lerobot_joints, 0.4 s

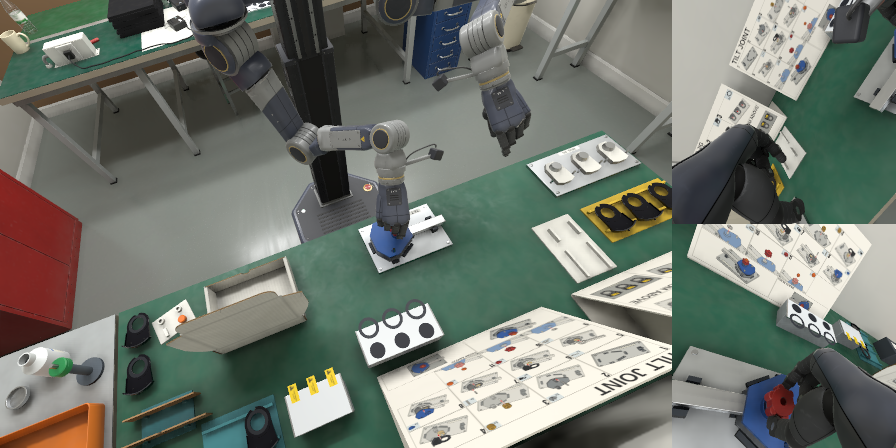R joints -41 34 4 80 -32 -91 49, 520 30 76, 0 0 -100, 95 -32 0, 18, tips 15 24 124, 15 69 125, 7 45 64, -10 41 57, -22 41 52. L joints 73 88 -87 119 54 -72 32, 469 310 208, 7 34 -94, -98 20 0, 32, tips 15 -15 124, 15 -79 125, 6 -44 74, -10 -40 66, -21 -39 60. Torso joints 581. Base. Camera 869 -183 778, -51 9 -85, 34 93 -11
{"right_j1.pos": -41.2, "right_j2.pos": 34.2, "right_j3.pos": 3.9, "right_j4.pos": 80.4, "right_j5.pos": -32.1, "right_j6.pos": -91.2, "right_j7.pos": 49.1, "right_grip.pos": 19, "right_thumb_x.pos": 15.1, "right_thumb_y.pos": 23.7, "right_thumb_z.pos": 124.4, "right_index_x.pos": 15.2, "right_index_y.pos": 68.9, "right_index_z.pos": 125.5, "right_middle_x.pos": 6.6, "right_middle_y.pos": 44.7, "right_middle_z.pos": 64.2, "right_ring_x.pos": -9.8, "right_ring_y.pos": 41.3, "right_ring_z.pos": 56.9, "right_little_x.pos": -21.6, "right_little_y.pos": 40.9, "right_little_z.pos": 52.0, "left_j1.pos": 73.0, "left_j2.pos": 88.4, "left_j3.pos": -87.2, "left_j4.pos": 118.5, "left_j5.pos": 53.6, "left_j6.pos": -72.4, "left_j7.pos": 31.9, "left_grip.pos": 33, "left_thumb_x.pos": 15.3, "left_thumb_y.pos": -14.8, "left_thumb_z.pos": 124.3, "left_index_x.pos": 15.3, "left_index_y.pos": -79.3, "left_index_z.pos": 125.3, "left_middle_x.pos": 6.0, "left_middle_y.pos": -43.5, "left_middle_z.pos": 74.2, "left_ring_x.pos": -9.7, "left_ring_y.pos": -40.4, "left_ring_z.pos": 65.9, "left_little_x.pos": -21.0, "left_little_y.pos": -38.9, "left_little_z.pos": 59.5, "t1.pos": 580.6, "forward.pos": 0.0, "left.pos": 0.0, "turn_left.pos": 0.0}

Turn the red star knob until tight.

{"right_j1.pos": -46.0, "right_j2.pos": 52.4, "right_j3.pos": 10.5, "right_j4.pos": 50.4, "right_j5.pos": -46.0, "right_j6.pos": -110.1, "right_j7.pos": 96.1, "right_grip.pos": 17, "right_thumb_x.pos": 15.6, "right_thumb_y.pos": 24.0, "right_thumb_z.pos": 124.3, "right_index_x.pos": 15.4, "right_index_y.pos": 66.7, "right_index_z.pos": 125.4, "right_middle_x.pos": 6.6, "right_middle_y.pos": 44.1, "right_middle_z.pos": 69.6, "right_ring_x.pos": -10.2, "right_ring_y.pos": 40.6, "right_ring_z.pos": 61.3, "right_little_x.pos": -20.7, "right_little_y.pos": 39.9, "right_little_z.pos": 55.3, "left_j1.pos": 72.9, "left_j2.pos": 88.4, "left_j3.pos": -87.1, "left_j4.pos": 118.5, "left_j5.pos": 53.6, "left_j6.pos": -72.4, "left_j7.pos": 31.9, "left_grip.pos": 33, "left_thumb_x.pos": 15.3, "left_thumb_y.pos": -14.7, "left_thumb_z.pos": 124.3, "left_index_x.pos": 15.4, "left_index_y.pos": -78.6, "left_index_z.pos": 125.4, "left_middle_x.pos": 6.0, "left_middle_y.pos": -43.7, "left_middle_z.pos": 73.6, "left_ring_x.pos": -9.8, "left_ring_y.pos": -40.4, "left_ring_z.pos": 65.0, "left_little_x.pos": -20.7, "left_little_y.pos": -38.8, "left_little_z.pos": 59.5, "t1.pos": 580.6, "forward.pos": 0.0, "left.pos": 0.0, "turn_left.pos": 0.0}
